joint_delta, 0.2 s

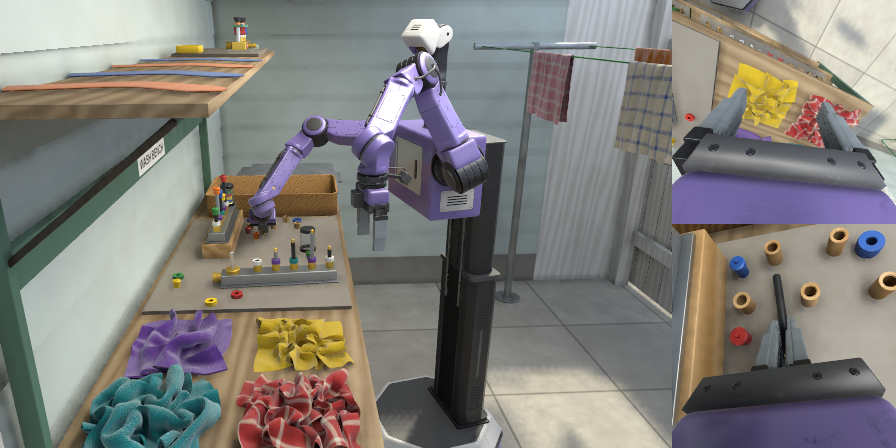R joints 98 35 41 79 46 102 116, 524 -420 30, -12 -70 -70, -99 17 0, 11. L joints 157 -14 -42 112 49 -73 -31, 405 426 291, 0 0 -100, 0 100 0, 94. Torso joints 813. Base. Camera 823 1552 749, -27 -90 -33, -96 28 0

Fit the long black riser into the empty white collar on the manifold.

R524506495519500513492489 L500500500501500500499500 B500500500
